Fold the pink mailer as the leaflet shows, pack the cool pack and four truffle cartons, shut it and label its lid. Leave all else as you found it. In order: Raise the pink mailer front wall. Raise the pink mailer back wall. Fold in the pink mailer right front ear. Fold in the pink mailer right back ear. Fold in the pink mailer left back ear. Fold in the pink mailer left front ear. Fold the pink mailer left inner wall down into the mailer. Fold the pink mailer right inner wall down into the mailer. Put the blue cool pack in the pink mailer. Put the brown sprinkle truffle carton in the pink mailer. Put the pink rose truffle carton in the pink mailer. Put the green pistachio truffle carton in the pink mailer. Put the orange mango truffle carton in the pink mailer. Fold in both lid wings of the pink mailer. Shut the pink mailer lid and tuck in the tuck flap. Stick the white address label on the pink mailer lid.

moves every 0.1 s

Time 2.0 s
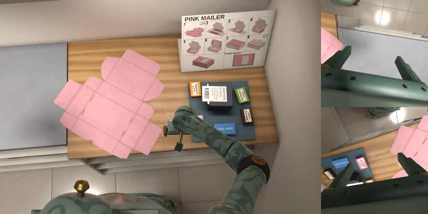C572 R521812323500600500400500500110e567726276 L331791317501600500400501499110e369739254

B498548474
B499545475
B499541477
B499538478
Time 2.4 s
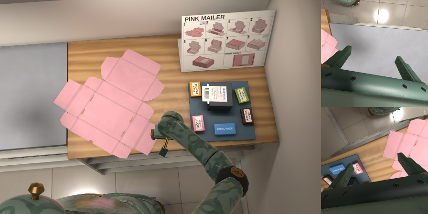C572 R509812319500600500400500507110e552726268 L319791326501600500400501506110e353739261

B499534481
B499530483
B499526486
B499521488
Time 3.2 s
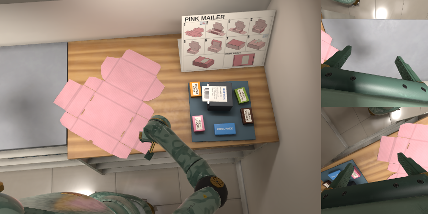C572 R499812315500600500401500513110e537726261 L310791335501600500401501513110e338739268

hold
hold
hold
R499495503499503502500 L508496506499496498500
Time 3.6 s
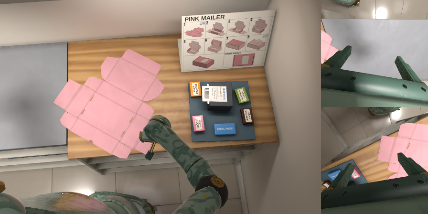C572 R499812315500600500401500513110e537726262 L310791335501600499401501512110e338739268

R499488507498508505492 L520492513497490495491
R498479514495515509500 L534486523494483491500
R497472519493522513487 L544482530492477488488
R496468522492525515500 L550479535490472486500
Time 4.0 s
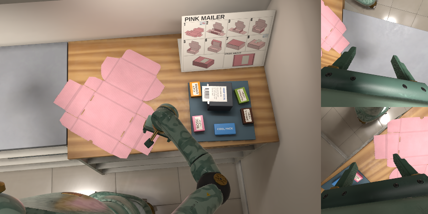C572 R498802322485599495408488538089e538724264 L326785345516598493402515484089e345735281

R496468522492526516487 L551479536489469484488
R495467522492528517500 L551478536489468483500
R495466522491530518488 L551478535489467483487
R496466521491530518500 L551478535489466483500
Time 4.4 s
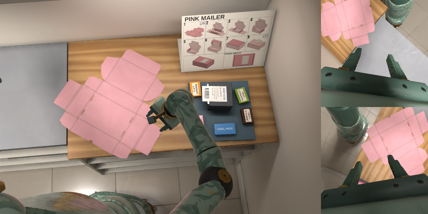C572 R496789331458591494436475573064e539720267 L347776361543590491426529439064e352722298

R496467521491530518488 L552478536489464482487
R496468521492529518500 L552478536489464482500
R496468521492529518487 L552478536489464481488
R496467521491530518500 L551478536489465482500
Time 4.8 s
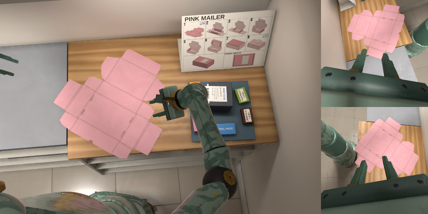C572 R494775340437577507479475595039e541717267 L369767376566575505474529408039e356712306

R496466522491530518487 L550479536489465482487
R496466522492529518500 L550479536490466483500
R495467521492527517488 L551479536490467484488
R496467521493526516500 L550479536491470485500
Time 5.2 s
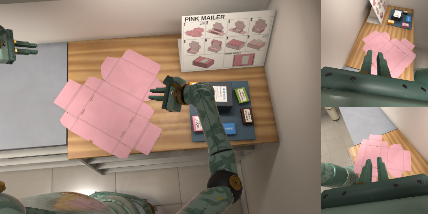C572 R493763348427564524520486597014e544716265 L388759389574562525519516403014e367713307

R496468520494524515486 L547481534492472486486
R496475515495519512500 L537484527494478489500
R497484510497512507500 L526489519496485493500
R498492505499506503500 L512494511499492496500
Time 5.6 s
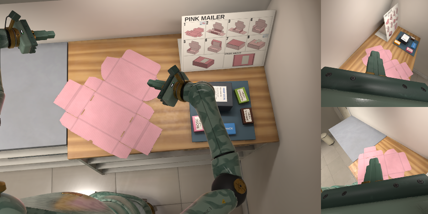C572 R492752355426553541548499588000e547715263 L405752401573554542550500414000e377712307

hold
L498501500501499500500
hold
hold
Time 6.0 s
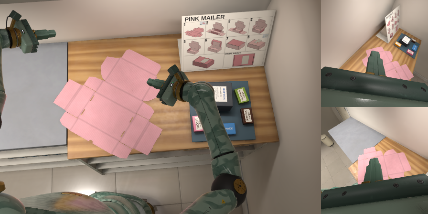C572 R491752356426553541548499587000e547715262 L405752402573553544552500414000e377713307

hold
hold
hold
R500502499e500502501 L499502500e500504500
R500506499e500506501 L500506499e500508500
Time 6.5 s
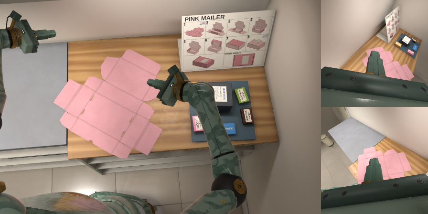C572 R491753356426553541548499588000e547715262 L405753402573553544552500414000e377713307

R500510499e500511500 L500510499e500511500
R500513500e499514500 L500513500e500514500
R500517500e500518501 L500517500e500518500
R500520500e500521501 L499520500e500521500
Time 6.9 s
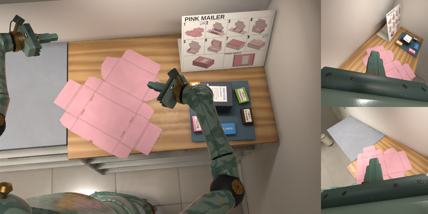C572 R491759356426553541548499588000e547721262 L405759402573553544552500414000e377719307

R500523499e499523500 L500522500e500522500
R500525499e498524500 L500525500e499522500
R500527499e498525500 L500527499e498522500
R500524500e498523501 L499524499e499522500
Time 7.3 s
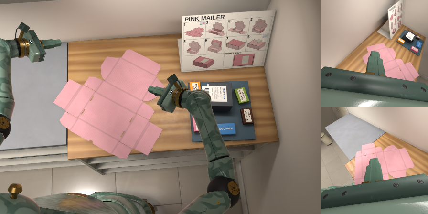C572 R491770355426553541548500588000e546731262 L405770402573553544552500414000e377728307

R500520500e500521501 L500520500e500521500
R500519500500500500500e500521501 L500520500e501522500
R500522499e500523500 L500522499e501523500
R500521499e500522500 L500521499e501523500
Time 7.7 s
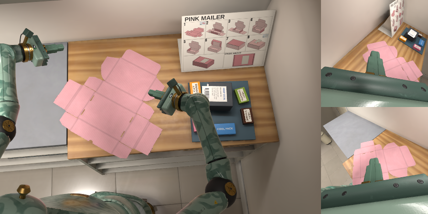C572 R491779356426553541548500588000e546740262 L405779402573553544552500414000e377737307

R500521499e500522500 L500521500e501522500
R500520500e501521501 L500521500e501523500
R499522500e500522501 L500522499e501524500
R500521500e500522500 L500521499e502524500
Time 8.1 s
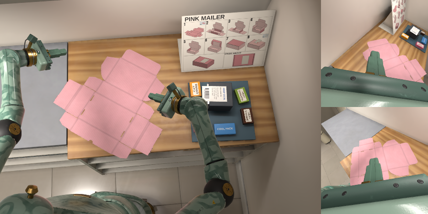C572 R491788356426553541548500588000e546750263 L405788402573553544552500414000e377747307

R500520499e501521500 L500519500e502523500
R500521499e501522500 L500521500e501524500
R500521499e501522501 L500522499e501524500
R499521499e500522501 L499522499e502524500
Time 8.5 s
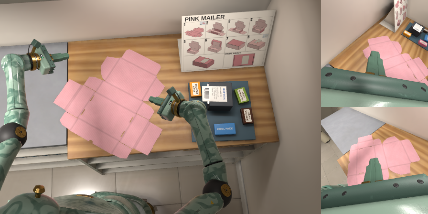C572 R492797356426553541548500588000e547759263 L405797402573553544552500414000e378757307

R499520500e501521501 L500520500e502523500
R500520500e501521501 L500520500e502524500
R500522500e501522501 L500522499e502525500
R500522499e501522500 L500522499e503525500
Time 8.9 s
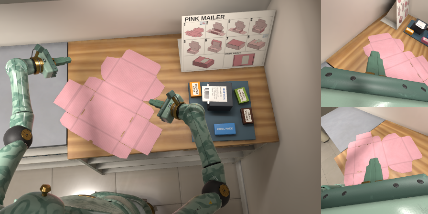C572 R491806356426553541548500588000e547768263 L405807402573553544552500414000e379767307

R500521499e501522500 L500521499e503525500
R500519500e502521500 L500519500e503524500
R500521500e501522501 L500521500e502525501
R500523499e501523501 L500523500e502525501
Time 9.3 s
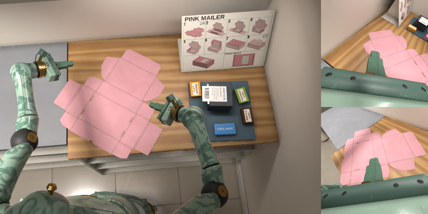C572 R491814356426553541548500588000e548777263 L405814402573553544552500414000e380777307

R500521499e502522500 L500521499499500500500e503525500
R500520500e502521501 L500520499e503525500
R500521500e502521501 L500521499e503526500
R500521499e502522501 L500521500e503526500
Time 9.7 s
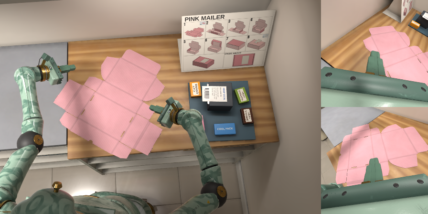C572 R491823356426553541548500588000e548786263 L405823402573553544552499415000e381788307

R500520499e503521501 L500521500e504526501
R500521500e503522501 L500521500e504527500
R500522500e502523501 L500523500e504528500
R500523499e502524501 L500523500e503528500
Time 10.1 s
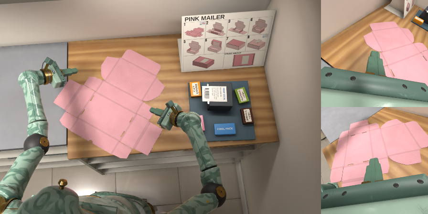C572 R491834356426553541548500588000e550795263 L405834402573553544552499415000e383799308

R500522499e503522501 L500522499e504528500
R500521499e503522501 L500521499e504528500
R500520500e503521502 L500520499e504527501
R500518500e504520502 L500518500e504526501
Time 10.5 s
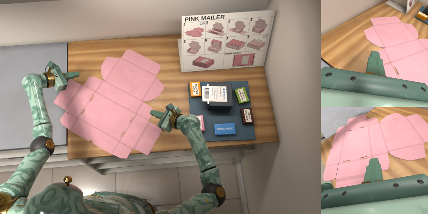C572 R492843356426553541548500588000e551805264 L405843402573553544552499414000e384811308

R499515500e505519502 L500515500e505526501
R500512499e504516501 L500512500e505522501
R500509499e503511501 L500508500501500500500e503515500
R500505499e501506500 L500504499e500508500
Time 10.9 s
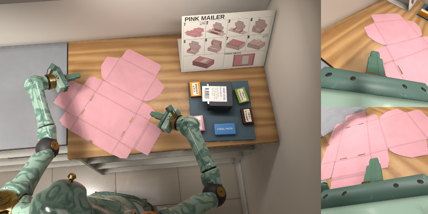C572 R492847356426553541548500588000e553811264 L405847402572553544552500415000e386820309

hold
L499500499
hold
hold
hold
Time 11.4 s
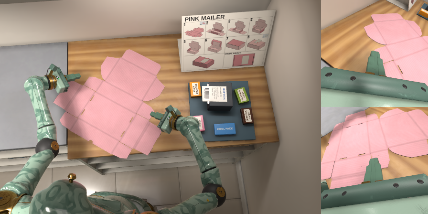C572 R492847356426553541548500588000e553812264 L405847402573553544552500415000e386821308

R499505499 L500506500500501500500
R499512499 L501513500500502500500
R500523499 L501522501500504500500
R500529500500499501500 L501528502500506500500
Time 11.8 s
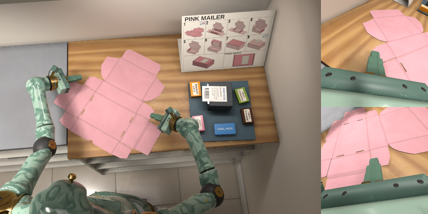C572 R491854355426553541548500588000e551814264 L406854402574553541548500412000e383820309

R500529500 L500527501500505500500
R500523500 L500521500
R500515499 L500513500500501501500
R500508499 L500507500
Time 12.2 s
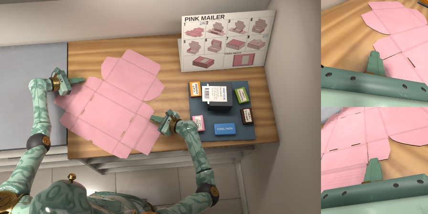C572 R491862356425552541547500588000e548818264 L406862402576553538545500410000e378817312

L499503500
L500502500
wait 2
L501501500
hold
L501502500
L501503500
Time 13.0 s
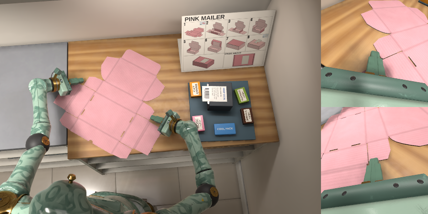C572 R491862356425551541547500588000e547819264 L405862402576553538545500411000e377817312

hold
hold
R499504498 L499502498
R498503495 L498502495
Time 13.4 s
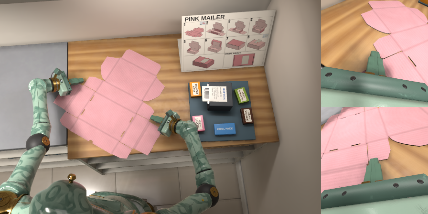C572 R491862356425551541548500588000e547819264 L405862402576553538545500411000e377817312

R497501492498499499500 L496501489500501500500
R497500489498497499500 L494500482499503500500
R500500489499494499500 L492500473499506501500
R504500492500492500500 L493500468500508501500
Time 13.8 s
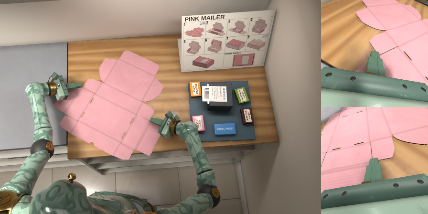C572 R491862352423553536543500590000e549818263 L403862394578553534540500408000e380823308

R507499496500490500500 L494501465500510500500
R508499497500489500500 L495501463499511500500
R508500498500489499500 L495502462499511500500
R506500497500490500500 L496502461499511500500
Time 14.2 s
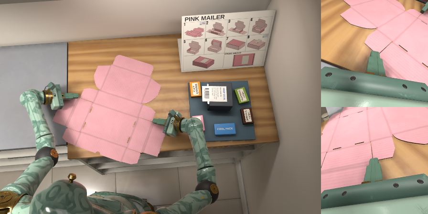C572 R494862351418553524529500596000e547817267 L401862380582552524527501404000e383829301

R505500498500490500500 L496502463499511501500
R504500498500490500500 L497502465499510501500
R503500498500491499500 L498503468499509501500
R503499498500493499500 L498502472499508501500e493513485
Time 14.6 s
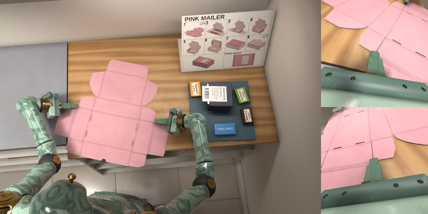C572 R496862350416552514517500599000e544816272 L400862368584553515517501401000e385834295

R502500498500495500500 L499503477499507501500e488512486
R501499499500497500500 L499502484499505500500e488509490
R500495500500500500500 L500498492499504500500e489504495
R501490501500504500500 L500493497500504501500e488502500
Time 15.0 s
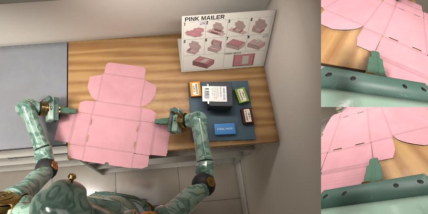C572 R496860350416553511513500599000e544815274 L400861361584553508509500400000e381838290

R499483499501508499500 L504485498503507503500e486500502
R495479493504510499514 L507481495507512506514e481500501
R486480475511506498508 L512482487513520511510e473502498
R476486457517501496508 L517486480518526516517e467502496
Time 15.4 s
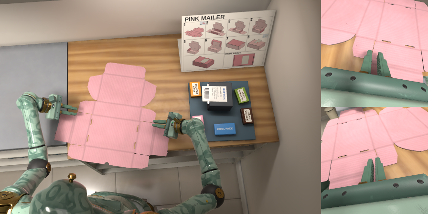C572 R493853344419553525523489597006e552814263 L404855358577563498487513402010e373838290

R470490445521498495500 L520489476521530518500e464499498
R467491441523497495520 L521489474523532519527e465494503
R467492440524496495500 L521490474522532519500e470491507
R467492441524496495515 L522490475522531518516e481489511
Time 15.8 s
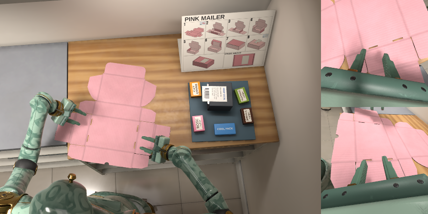C572 R479850320422549539517456588051e561811241 L413850348554584492441531426056e360836291

R466492440523496495500 L527494476521530519500e492489513
R467491442522496495517 L533498476521530519514e503489516
R473492453518496496500 L539502477521530520500e512488519
R481494468513497497500 L543506478521529520513e522488520
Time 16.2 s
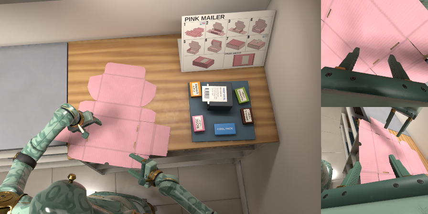C572 R469847300423543548510434574069e562808225 L425850339529596501412527462072e360832297

R490497484 L546508479521529521500e530487521
R497499495502500500500 L545508479520529520515e535486519
L536506483516523516500e531489513
R500500500 L524504488511515510500e522491508
